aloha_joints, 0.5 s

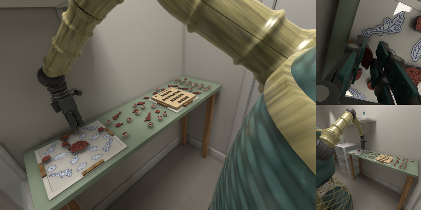R joints 130 -12 20 78 -12 -53 116, 833 77 67, 0 -4 -100, -100 -7 1, 19. Torso joints 503. Base. Camera 158 164 453, 64 -58 -51, -70 -71 -8
[2.265, -0.217, 0.349, 1.358, -0.215, -0.926, 2.023, 0.17, 0.503, 0.000, 0.000, 0.000]

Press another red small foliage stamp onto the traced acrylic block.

[2.257, -0.218, 0.355, 1.345, -0.222, -0.931, 2.035, 0.00, 0.503, 0.000, 0.000, 0.000]
